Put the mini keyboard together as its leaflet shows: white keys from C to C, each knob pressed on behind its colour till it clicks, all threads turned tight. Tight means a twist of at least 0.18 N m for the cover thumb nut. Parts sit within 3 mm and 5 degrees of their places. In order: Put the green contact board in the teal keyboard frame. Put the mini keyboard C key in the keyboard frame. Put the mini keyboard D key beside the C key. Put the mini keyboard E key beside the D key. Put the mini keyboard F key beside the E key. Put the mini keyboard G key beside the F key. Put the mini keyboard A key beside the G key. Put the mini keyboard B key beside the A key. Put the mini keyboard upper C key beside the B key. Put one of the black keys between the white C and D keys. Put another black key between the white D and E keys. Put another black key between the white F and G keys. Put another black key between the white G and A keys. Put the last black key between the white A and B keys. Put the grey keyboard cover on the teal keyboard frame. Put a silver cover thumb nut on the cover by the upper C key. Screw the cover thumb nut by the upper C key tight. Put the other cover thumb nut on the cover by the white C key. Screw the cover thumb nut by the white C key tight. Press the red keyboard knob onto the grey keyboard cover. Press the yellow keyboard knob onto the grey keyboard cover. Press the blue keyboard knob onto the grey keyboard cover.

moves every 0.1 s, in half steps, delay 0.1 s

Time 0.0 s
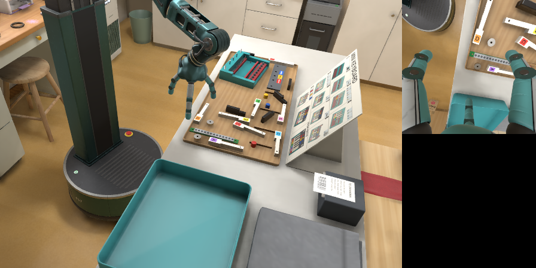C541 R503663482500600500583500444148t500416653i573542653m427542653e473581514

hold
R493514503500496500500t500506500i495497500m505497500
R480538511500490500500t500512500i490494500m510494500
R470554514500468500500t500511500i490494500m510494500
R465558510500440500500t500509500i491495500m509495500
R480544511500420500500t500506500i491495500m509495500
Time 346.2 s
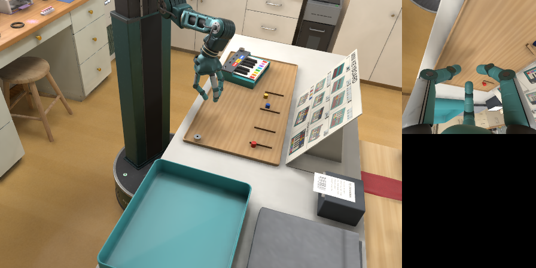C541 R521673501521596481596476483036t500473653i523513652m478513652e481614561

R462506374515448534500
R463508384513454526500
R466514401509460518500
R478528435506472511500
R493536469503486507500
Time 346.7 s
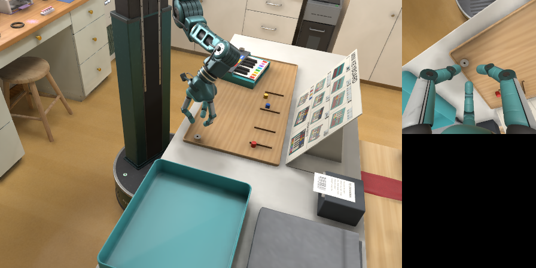C541 R511678471502600499597498525036t500473653i523513652m478513652e497611534

R500526490
R502508496
hold
hold
R501522502
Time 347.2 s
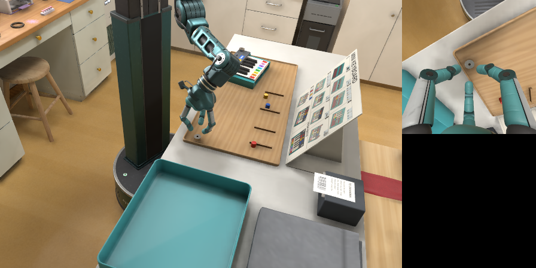C541 R511681470500600500596500527036t500473653i523513652m478513652e498610532

R504544505
R504546505502502499500
R503538500
R502528499
R500518500
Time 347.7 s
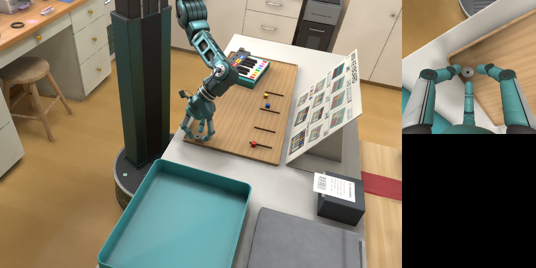C541 R511692471500600500597500526036t500473653i523513652m478513652e500609529

R500508500
hold
hold
Rt500503500i498499500m502499500
Rt500509500i493496500m507496500
Rt500503499i498499499m502499499
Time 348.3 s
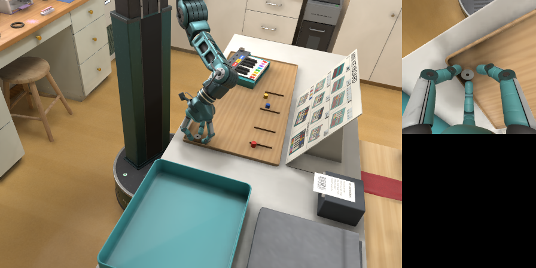C541 R512693471500600500596500526033t500475653i522513652m478512652e500609529

Rt500507497i491495496m509495496
Rt500512494i484491492m516491492
Rt500512496m514492494
Ri487493494
hold
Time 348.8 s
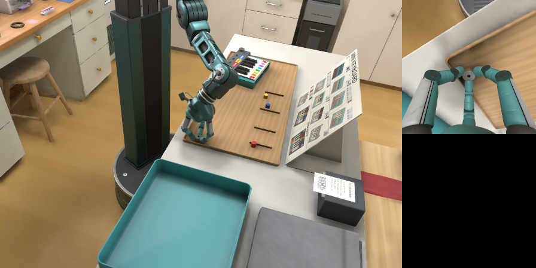C541 R511693471500600500596500526020t500481651i516509651m484509651e500609529

Rt500510495m513493493
Rt500511495i486492493
Rm514492493
hold
R500490500
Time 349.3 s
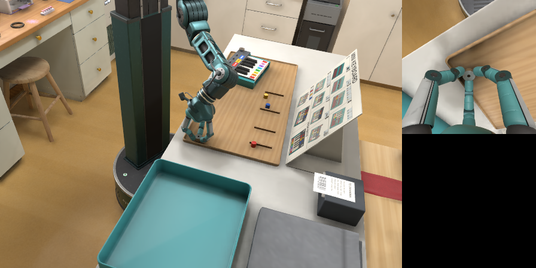C541 R511693471500600500596500526020t500481652i516509651m485509651e500609529

R500478500
R500462500
R503448503500496500500
R515434516500484500500t500512494i485491492m514492492
R534428532500468500500t500513494i483490491m516490491
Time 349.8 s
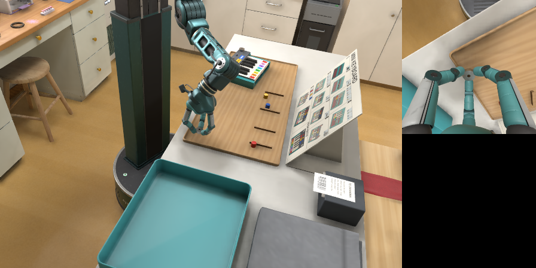C541 R513681472501600500595499531020t500481652i516509651m485509651e498611534

R558454553500446500500t500514493i482489490m518490490
R579482570500426500500
R588496578500418500500
R588500578500418500500
R587502579500418500500
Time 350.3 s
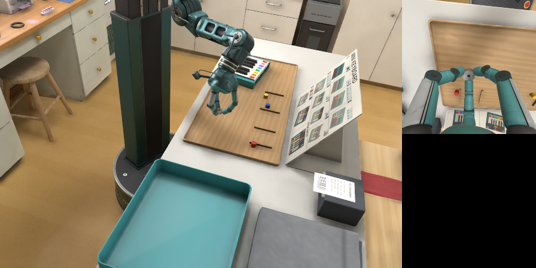C541 R531674488500600500563501578020t500482652i516509651m485509651e495613546

R588502578502418499500
R588502578502418499500
R590502579500418497500
R588502580502418499500
R588502580502418499500
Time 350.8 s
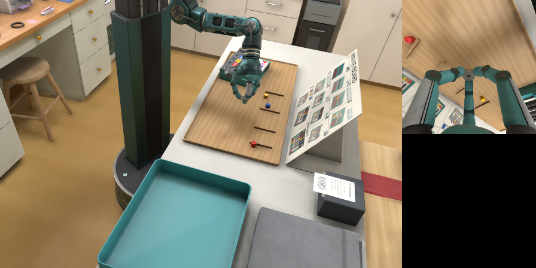C541 R554675509499600499490501600020t500482652i516509651m485509651e492614552

R590502579503418497500
R588500578503418497500
R583500571502424499500
R573500565502434499500
R559500550500448497500
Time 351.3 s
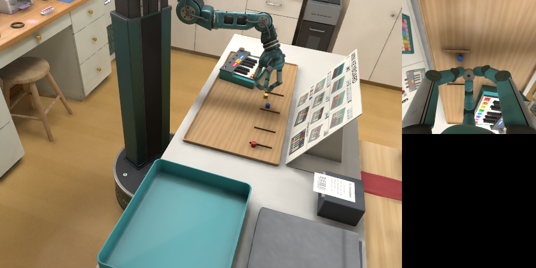C541 R577675530499600499426500567020t500482652i516509651m485509651e498613553

R542500536502462496500
R521500519503480497500
R507500505502494499500
hold
R500500500
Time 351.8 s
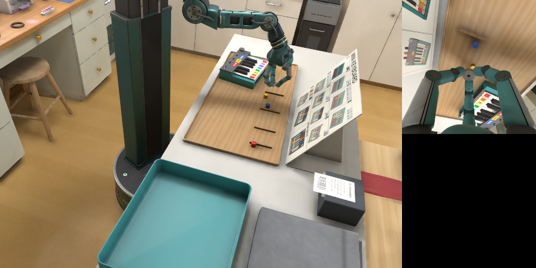C541 R585675536500600499412501547020t500482652i516509651m485509651e503612553

hold
B493500500
B481500500
B468500500
B457500500
B447500500
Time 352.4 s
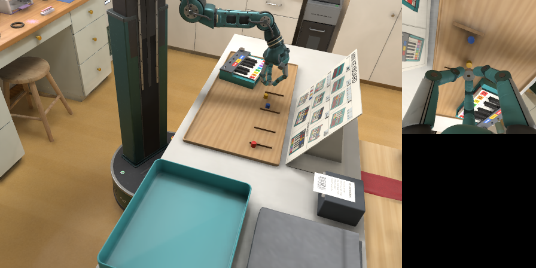C541 R578675543500600500412500548020t500482652i516509651m485509651e494612561

B441500500
B439500500
B439500501
B442500501
B448500501
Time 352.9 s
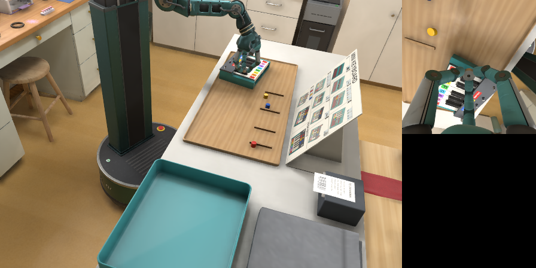C541 R553675565501600500412501547020t500482652i516509651m485509651e469612583

B457500500
B468500500
B481500500
hold
hold
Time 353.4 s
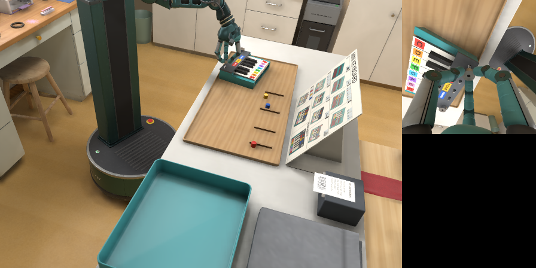C541 R539674578501600499412501547020t500482652i516509651m485509651e458612593

hold
hold
hold
R494504502
R493514501
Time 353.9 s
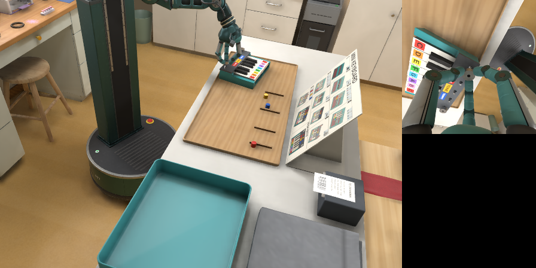C541 R540675577501600500412501547020t500482652i516509651m485509651e458612593

R496518498
R500516497
R502512499
R498510501
R498506501
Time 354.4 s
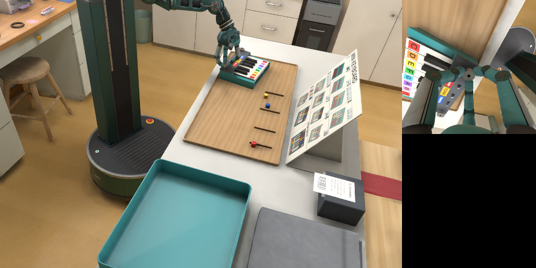C541 R539679577501600500412501547020t500481652i516509651m485509651e458612593

hold
R498500501
hold
Rt500517491i479487487m520488487
R498502501t500521489i475485483m524485484
R497502500501508502500t500521488i475484482m525485483
R497502500501540502500i475484482
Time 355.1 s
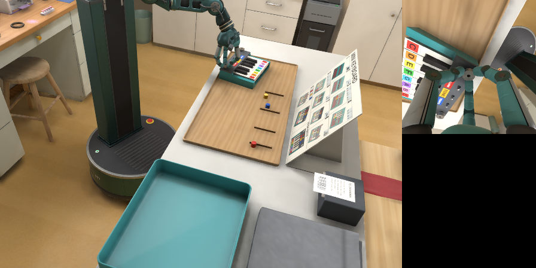C541 R539679577501600500412501548019t500481652i515509651m485509651e458612593

R498502501500576500500i475484483
R498502501500596500500i475484483m525485483
R498502501501606502500i475484483m525485483
R498502501500610503500i475484483m525485483
R498502501498610501500i475484483m525485483
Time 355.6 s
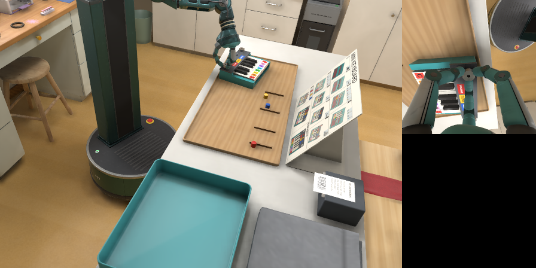C541 R539680577501600501462500593019t500482651i515509651m485509651e467610594

R498502501498610501500i475484483m525485483
R497502500501608502500i475484483m525485483
R497502500501608502500i476484483m525485483
R497502500501608502500i476484483m525484483
R498502501503608503500i475484483m525484483
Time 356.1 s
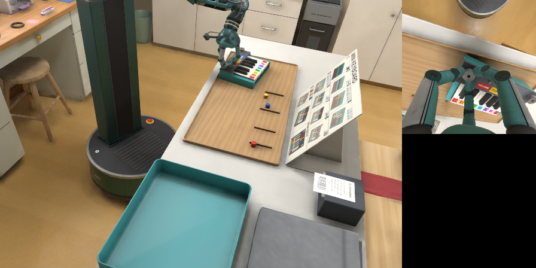C541 R539680577501600499569500573019t500482651i515509651m485509651e490599592

R497502500503610503500i475484483m525484483
R497502500503610500500i475484483m525484483
R497502500502608499500i475484482m525484482
R498502501502608499500t500520489i475484482m525484482
R498502501503610500500i475484482m525484482
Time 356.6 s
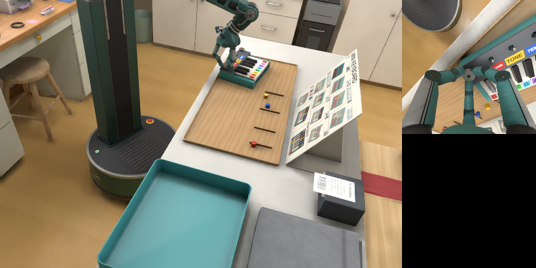C541 R539680577501600499598499478019t500482651i515509651m485509651e497592583

R497502500503610500500i475484482m525484482
R497502500502608499500i475484482m525484482
R498502501502608499500i475484482m525484482
R498502501500610497500i475484482m525484482
R497502500500610497500i475484482m525484482
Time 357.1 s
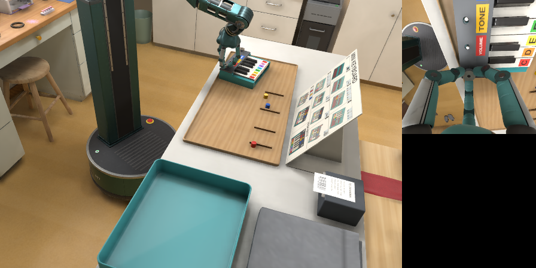C541 R539680577499600499531500405019t500482651i515509651m485509651e484602580

R497500500500610497500i475484482m525484482
R498502501500610497500i475484482m524485483
R498502501500610497500i475484482m524485483
R497500500500608497500i475484482m525485483
R497500500499608498500i475484482m524485483
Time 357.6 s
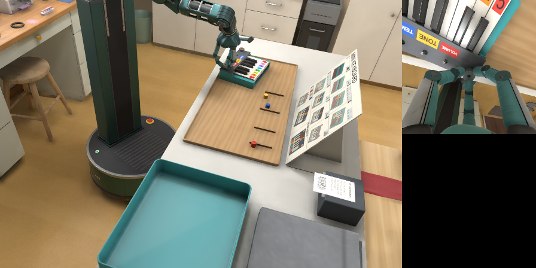C541 R539680577499600500442500418019t500482651i516509651m485508651e468609585

R498500501499602498500i475484482m524485483
R497500500497594497500i475484482m524485483
R497500500497578497500i475484482m524485483
R498500501497544497500i475484482m524485483
Ri475484482m524485483
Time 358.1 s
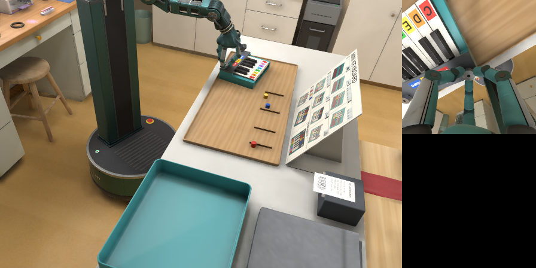C541 R539680577499600501400499495019t500482651i515509651m485508651e458612591

Ri475484482m524485483
Ri475483482m524485483
Rt500514494i483489490m517489490
Rt500503499i496497498m504497498
Rt500499500i501500500m499500500
Rm499501500
Rt500499500i501501500m498501500
Rt500498500i501501500m498501500
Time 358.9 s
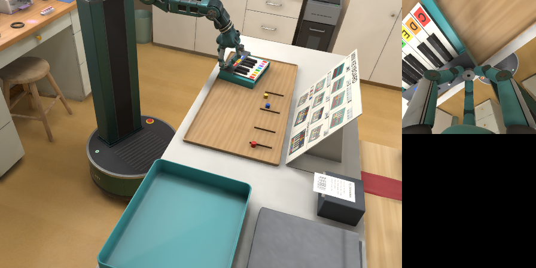C541 R539680577500600500400500501023t500479652i517510652m484509651e457613591

Rt500495500i505503500m494503501
Rt500493500i506503500m494503501
Rt500495500i505503501m495503501
Rt500498501
R502498499500490500500
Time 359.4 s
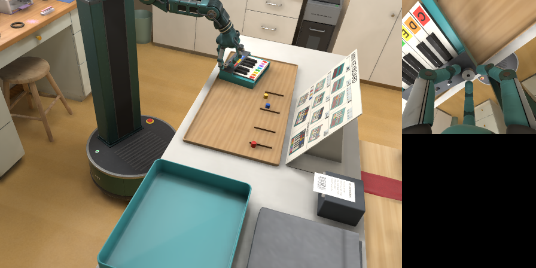C541 R539680577500600500400500501037t500472652i523513652m478513652e457613591

R502500499500458500500m499501500
R500500497500426500500
R499500498500410500500
R502500499500400500500
R502500499500396500500
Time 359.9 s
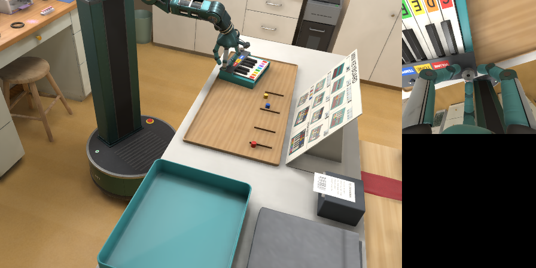C541 R538680577500600500411500455039t500472653i524514652m476514652e461612589

R502498499500396500500
R502500499498396501500
R502500499498396501500
R502500499500396503500
R502500499500396503500
